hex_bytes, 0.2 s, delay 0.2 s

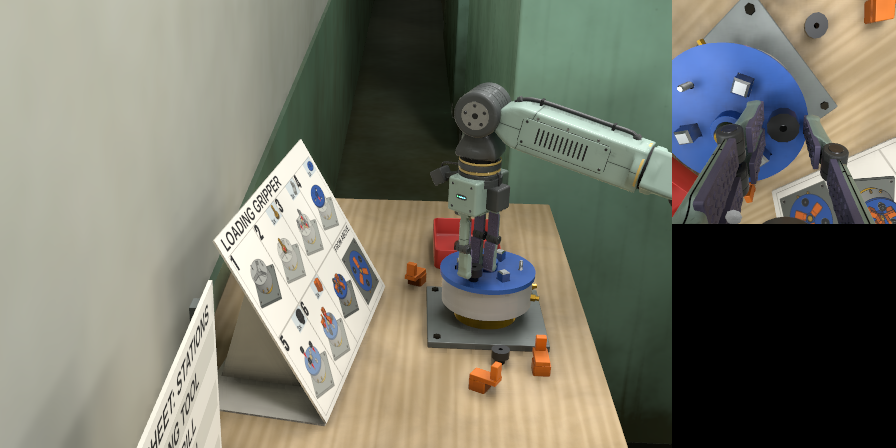R 216 666 1367, 0 100 -1, -69 0 -72, 34. Base. Camera 1656, 0 40 92, 100 0 0

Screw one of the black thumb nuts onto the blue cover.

800800800800800800DB5800800800
